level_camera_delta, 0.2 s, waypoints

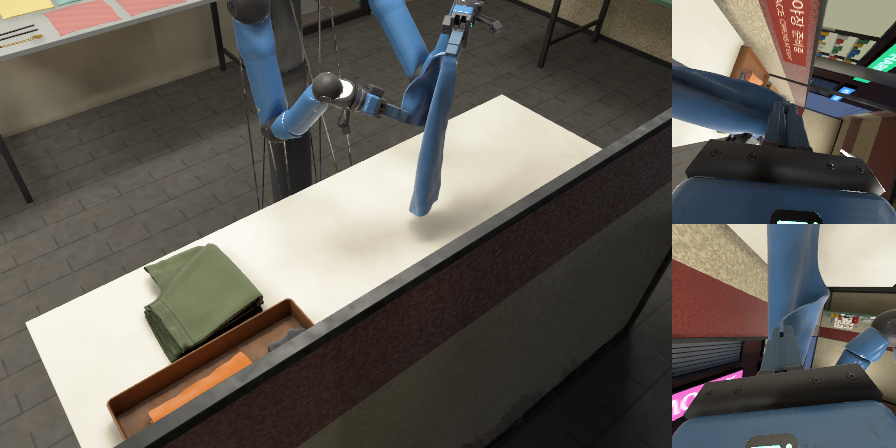R 175 849 1307, 90 42 9, -24 34 91, 3. L 287 685 1330, -33 32 -89, -10 -95 -31, 6. Base. Camera 1246, 0 69 72, 100 0 0

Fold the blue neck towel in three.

R491490475485507506499 L507505493500486500501 B500500500
